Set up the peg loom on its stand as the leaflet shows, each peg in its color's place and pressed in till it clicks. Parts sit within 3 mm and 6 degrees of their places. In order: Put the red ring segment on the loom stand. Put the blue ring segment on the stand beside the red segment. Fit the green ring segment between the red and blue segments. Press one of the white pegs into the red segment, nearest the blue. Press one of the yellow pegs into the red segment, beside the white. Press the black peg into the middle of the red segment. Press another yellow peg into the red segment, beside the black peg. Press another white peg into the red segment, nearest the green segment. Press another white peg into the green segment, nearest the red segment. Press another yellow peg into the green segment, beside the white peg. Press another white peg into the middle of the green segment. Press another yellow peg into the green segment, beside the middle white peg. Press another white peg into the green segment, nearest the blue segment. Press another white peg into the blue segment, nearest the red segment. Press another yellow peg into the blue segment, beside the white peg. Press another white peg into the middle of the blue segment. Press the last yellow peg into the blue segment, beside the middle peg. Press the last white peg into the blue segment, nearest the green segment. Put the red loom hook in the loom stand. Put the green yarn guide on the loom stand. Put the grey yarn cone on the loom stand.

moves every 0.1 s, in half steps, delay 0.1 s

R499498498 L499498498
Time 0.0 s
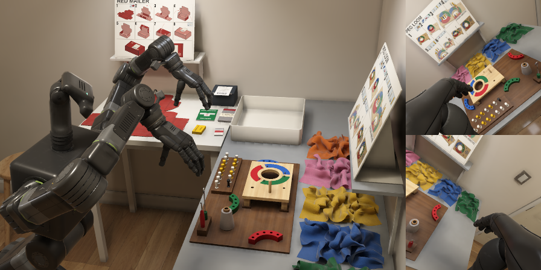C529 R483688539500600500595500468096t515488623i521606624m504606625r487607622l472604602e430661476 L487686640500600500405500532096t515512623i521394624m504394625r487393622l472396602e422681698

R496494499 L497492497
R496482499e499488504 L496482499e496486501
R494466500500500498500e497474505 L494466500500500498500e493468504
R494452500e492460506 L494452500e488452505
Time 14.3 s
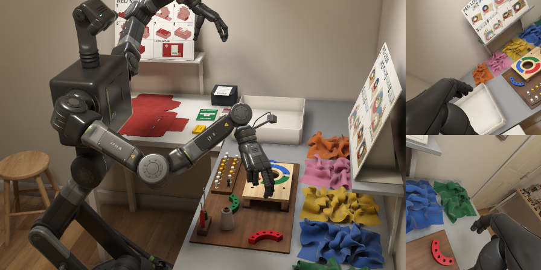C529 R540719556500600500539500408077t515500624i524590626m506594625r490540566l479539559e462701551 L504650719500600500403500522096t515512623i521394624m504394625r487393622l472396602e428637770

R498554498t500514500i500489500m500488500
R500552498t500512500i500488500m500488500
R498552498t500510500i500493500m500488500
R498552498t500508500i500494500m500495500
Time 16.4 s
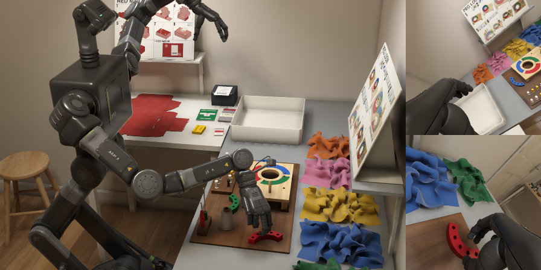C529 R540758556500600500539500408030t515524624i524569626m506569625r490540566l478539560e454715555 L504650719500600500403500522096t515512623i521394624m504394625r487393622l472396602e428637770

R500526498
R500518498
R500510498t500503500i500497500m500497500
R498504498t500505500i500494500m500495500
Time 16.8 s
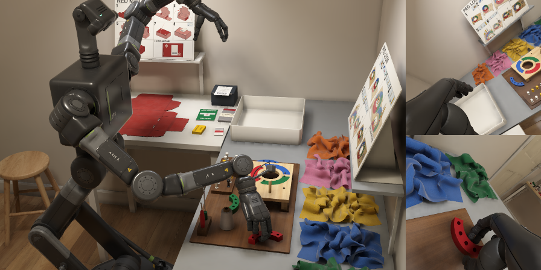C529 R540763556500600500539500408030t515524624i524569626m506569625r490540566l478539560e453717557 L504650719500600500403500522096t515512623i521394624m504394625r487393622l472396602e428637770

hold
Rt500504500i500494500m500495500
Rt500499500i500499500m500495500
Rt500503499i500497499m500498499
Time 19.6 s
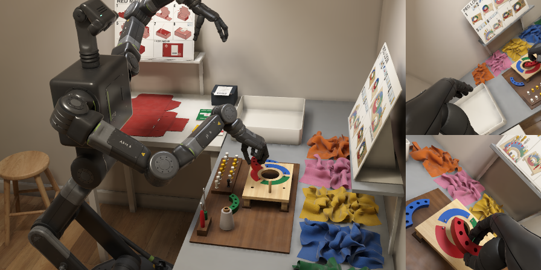C529 R541740629500600499600500500018t515530624i523563625m506563625r490543556l478541551e463711573 L504650719500600500403500522096t515512623i521394624m504394625r487393622l472396602e428637770

R498530502
R497516497
hold
R500498498
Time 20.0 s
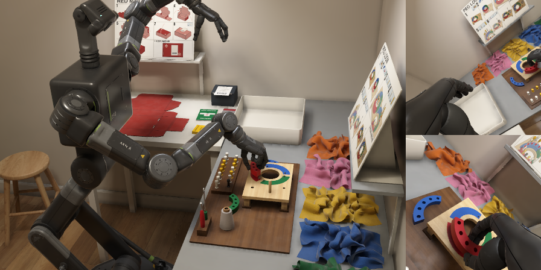C529 R541747631500600500600500506018t515530624i523563625m506563625r490543556l478541551e462714573 L504650718500600500403500522096t515512623i521394624m504394625r487393622l472396602e428636770

hold
hold
R505504497502500498500
R510510498503500497500
R509512496
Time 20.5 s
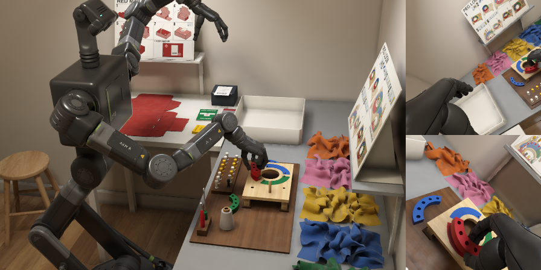C529 R541747631500600500600500506018t515530624i523563625m506563625r490543556l478541551e462714573 L504650719500600500403500522096t515512623i521394624m504394625r487393622l472396602e428637770

R506506499
R503504497
R500504498
R500504498
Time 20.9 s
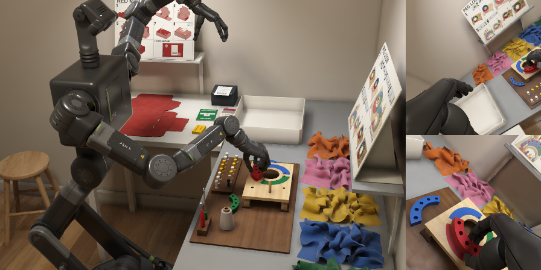C529 R543749631501600501600499506018t515530624i523563625m506563625r490543556l478541551e461714574 L504650719500600500403500522096t515512623i521394624m504394625r487393622l472396602e428637770

R498506498
R498508498
R498508498
R500504498
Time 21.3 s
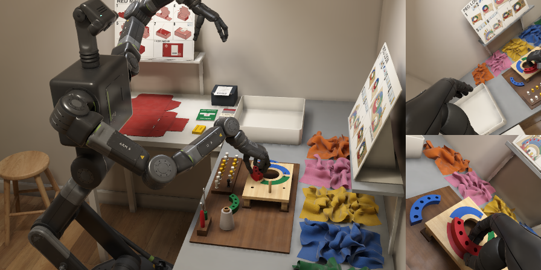C529 R543751631501600501600499506018t515530624i523563625m506563625r490543556l478541551e461715574 L504650719500600500403500522096t515512623i521394624m504394625r487393622l472396602e428637770

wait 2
R500498498t501514496i500492498m499493497l500501500
R500496498t500505499i500497499m500498499l500501500
Rt500499500i500501500m500501500l500499500
Rt500499500l500499500
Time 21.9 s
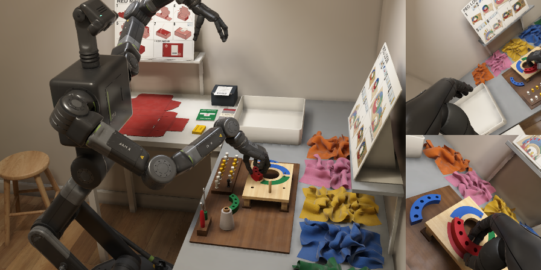C529 R543751631501600501600499506019t515529624i524563626m506563625r490543556l478542551e461715574 L504650719500600500403500522096t515512623i521394624m504394625r487393622l472396602e428637770

Rt500499500i499502500m500502500
R500494498t500498500i500502500m500502500
R500484498t500497500i500504500m500504500
R497468497m500503500
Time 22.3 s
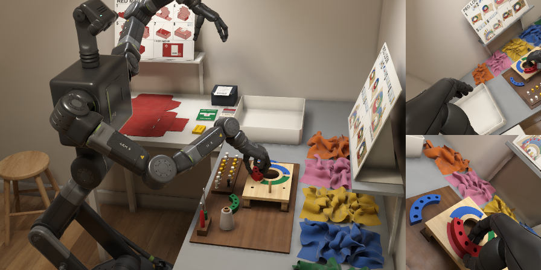C529 R543751631501600501600499506024t515527624i523566626m506566625r490543556l478541551e461715574 L504650719500600500403500522096t515512623i521394624m504394625r487393622l472396602e428637770

R493448487m500503500r500498504l501500501
R488434472r500499504l501499505e508478472
R476430446500502500500r500498507l501499504e501480449
R462436420
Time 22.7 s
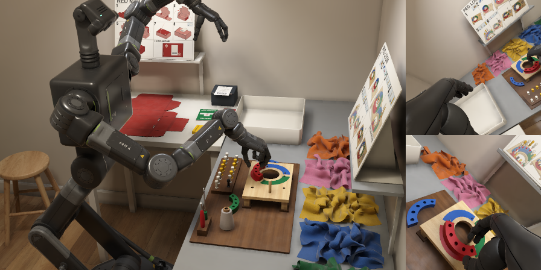C529 R541740627501600501600499506029t515525624i523569626m506569625r490542559l478540553e462712571 L504650719500600500403500522096t515512623i521394624m504394625r487393622l472396602e428636770

R454446403500504502500r500500503l500499505
R451452398r500500502
R451460398498502502500r500500502
R450466394498502502500
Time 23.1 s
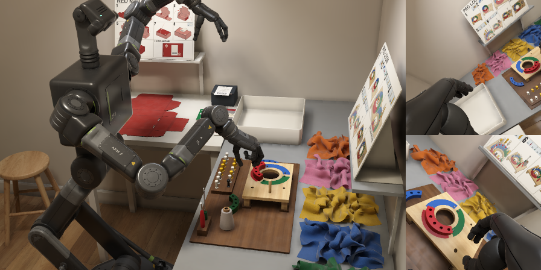C529 R532729608501600501600499504030t515524624i523569626m506569625r490541564l478539559e458711555 L504650718500600500403500522096t515512623i521394624m504394625r487393622l472396602e428637770

R448472395r500500502
R448472393500502502500e443488418
R450474392500504500500l501500500e437484419
R449476390
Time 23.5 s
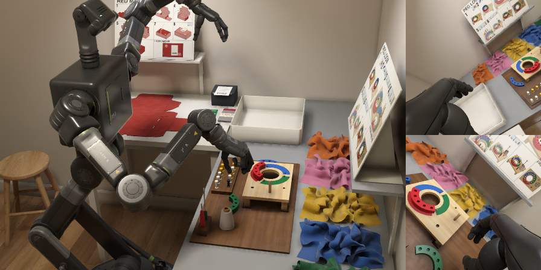C529 R522723587501600501600499502030t515524624i523569626m506569625r490541566l478539559e447710539 L504650719500600500403500522096t515512623i521394624m504394625r487393622l472396602e428637770

R450480392500502502500
R448482393498502502500r500499500
R450484392498504502500
R449484390
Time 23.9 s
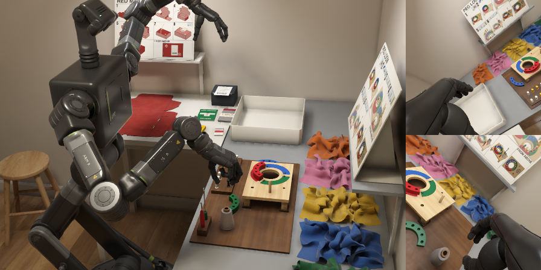C529 R512719565501600500600499500030t515524624i523569626m506569625r490540566l479539559e432706524 L504650719500600500403500522096t515512623i521394624m504394625r487393622l472396602e428637770

R449486388
R448490393500502500500
R454494403500504500500
R461498414
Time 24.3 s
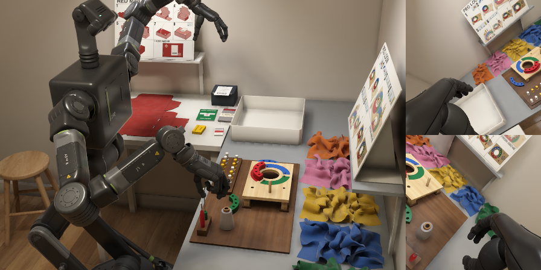C529 R501717543501600500600499498030t515524624i523569626m506569625r490540566l479539559e414700513 L504650718500600500403500522096t515512623i521394624m504394625r487393622l472396602e428637770

R471504433
R480510453500502502500
R489508476
R498502490498502500500
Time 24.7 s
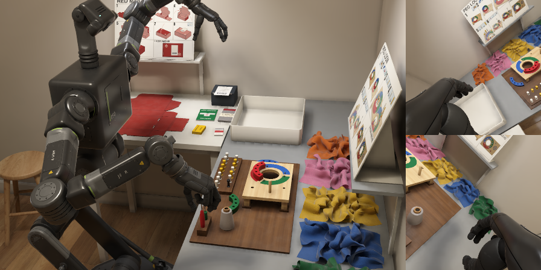C529 R495718531500600501600500496030t515524624i523569626m506569625r490540566l479539559e401694508 L504650718500600500403500522096t515512623i521394624m504394625r487393622l472396602e428637770

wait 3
R500500500
hold
Lr500502500
Li501500500m501500500r500520501l501508504
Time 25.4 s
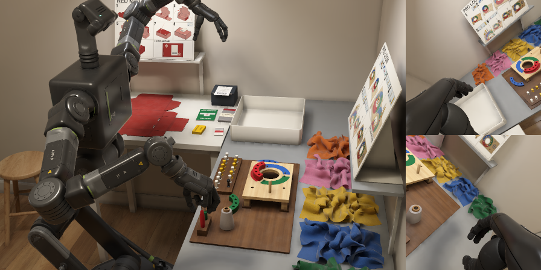C529 R495718531500600500600500496030t515524624i523569626m506569625r490540566l479539559e400693508 L504650718500600500403500522096t515512623i521394624m504394625r487393622l472396602e428637770

Li502500500r501552487l503537506
Lm502500500r502563458l507561486
Li502500500r502544447l507555457
Lr502516459l505528452
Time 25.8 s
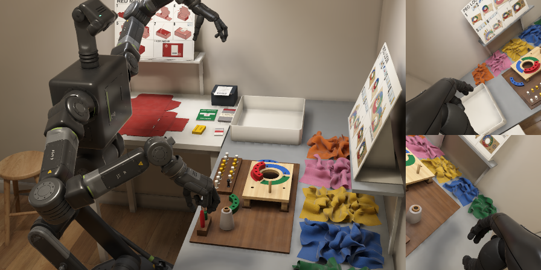C529 R495718531500600500600500496030t515524624i523569626m506569625r490540566l479539559e400693508 L504650718500600500403500522096t515512623i523395624m505394625r488444609l474433608e428637770

Lr501502485l501504471
Ll500499491
Lr500500498l500500498
L503500503498498500500r500500498l500500498
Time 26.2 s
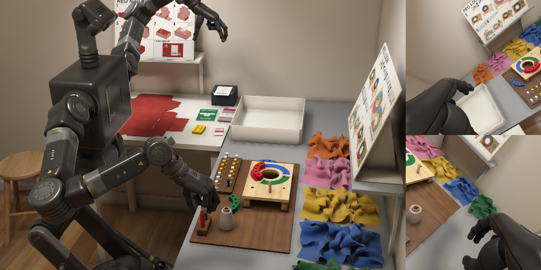C529 R495718531500600500600500496030t515524624i523569626m506569625r490540566l479539559e400693508 L504650718500600500403500522096t515512623i524395624m506394625r490461570l479461561e428637770

L508504508496494501500
L514510519492490502500r500500499
L523518530489484505500
L529528539485478505500r500499499e517546513
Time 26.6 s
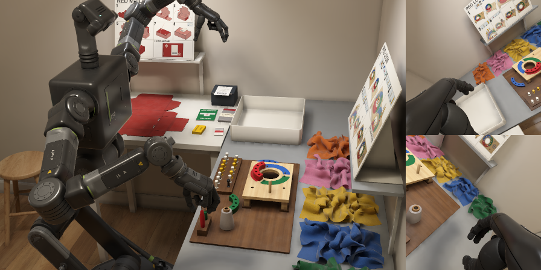C529 R495718530500600500600500496030t515524624i523569626m506569625r490540566l479539559e400693508 L505651720500600497402500519096t515512623i524395624m506394625r490461568l479461559e428639771

L536540543481474508500e526560515
L543552546478470511500e532570514
L551564544476468513500e537570508
L557578537477466517500e548576502
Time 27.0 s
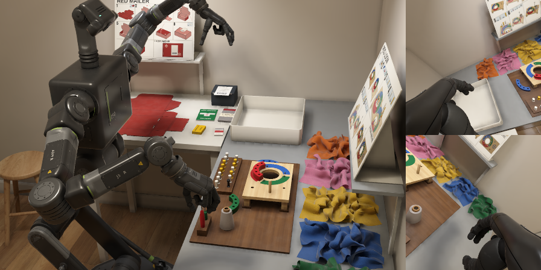C529 R495718531500600500600500496030t515524624i523569626m506569625r490540566l479539559e400693508 L512659728496598483400496501096t515512623i524395624m506394625r490460567l479461559e433650774

L561590528478462521500e554582496
Re500500500 L565604515479462525500e563588488
L569612497483462526500e573588476
L572614474488466527500e582582464
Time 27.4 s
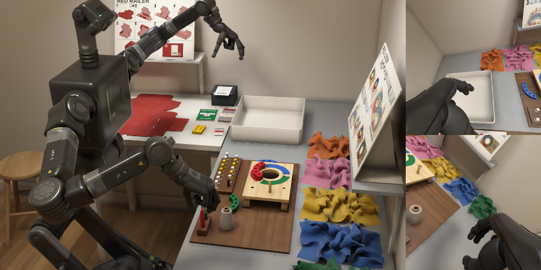C529 R495718531500600500600500496030t515524624i523569626m506569625r490540566l479539559e400693508 L524677734488593464405480478096t515512623i524395624m506394625r490460567l479461559e444667773

L571616452492468528500e586574453
L569612432498470527500e590568442
L566602416506472525500e595556428
L561590403513474522500e595544418
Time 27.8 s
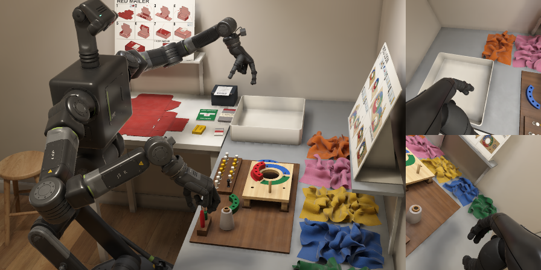C529 R495718531500600500600500496030t515524624i523569626m506569625r490540566l479539559e400693508 L538700725480587454418459459096t515512623i524395624m506394625r490460567l479461559e461683764

L557574393518478517500e591530411
L549560387523480511500e589518403
L543542388528480506500e581506401
L538524393531482499500e570496401
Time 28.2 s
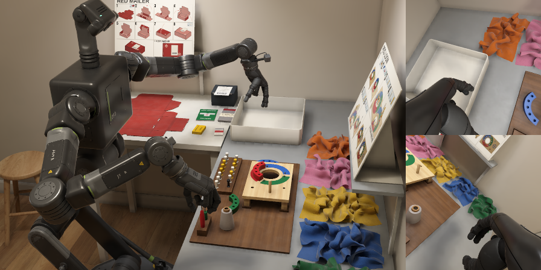C529 R496718530500600500600500496030t515524624i523569626m506569625r490540566l479539559e400693508 L550717704475588460432454442096t515512623i524395624m506394625r490460567l479461559e480690746

L533510399531484493500e561488403
L527498406532488489500e551482407
L522488415532488485500e540480413
L519480426527490482500e534478421
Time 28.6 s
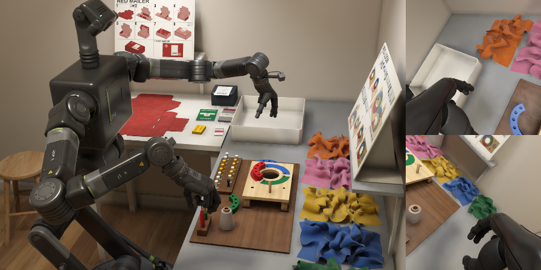C529 R496718530500600500600500496030t515524624i523569626m506569625r490540566l479539559e400693508 L558721684481596478439471426096t515512623i524395624m506394625r490460567l479461559e493688726

L515476437522492481500e524478433
L511476448519492482500e518480443
L508478461515494484500
L505484474512496489500
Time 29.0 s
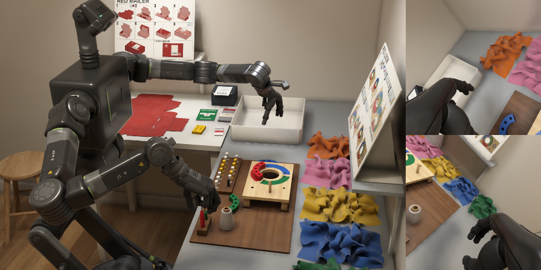C529 R496718530500600500600500496030t515524624i523569626m506569625r490540566l479539559e400693508 L562717671494600494442492419096t515512623i524395624m506394625r490460567l479461559e499683711

L501490485507498492500
L501494494
hold
hold
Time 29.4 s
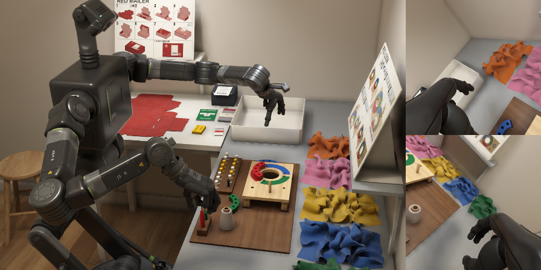C529 R495718530500600500600500496030t515524624i523569626m506569625r490540566l479539559e400693508 L563715667500600500444500417096t515512623i524395624m506394625r490460567l479461559e500682707

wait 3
L497496505
hold
L497496505
hold
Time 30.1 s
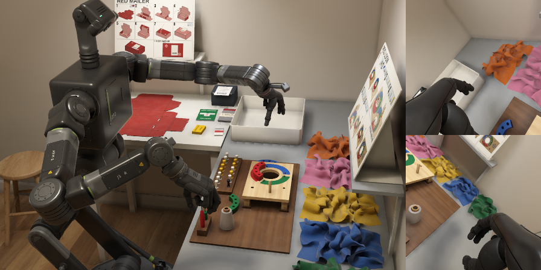C529 R496718530500600500600500496030t515524624i523569626m506569625r490540566l479539559e400693508 L563715667500600500443500418096t515512623i524395624m506394625r490460567l479461559e500682707

hold
L498506502t500499500i500504501m500502500
L498514502t500493501i500510501m500507500
L498524502t500489501i500514501m500512500
L499532504t500486501i500512500m500512500
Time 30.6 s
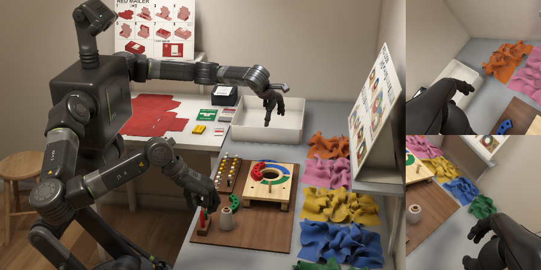C529 R495718530500600500600500496030t515524624i523569626m506569625r490540566l479539559e400693508 L563716667500600500443500418096t515510623i524399625m506396625r490460567l479461559e500683707

L499542504t500487500i500511500m500512500
L499546504t500488500i500511500m500512500
L498550502t500487500i500512500m500512500
L498550502t500487500i500511500m500512500e496518499
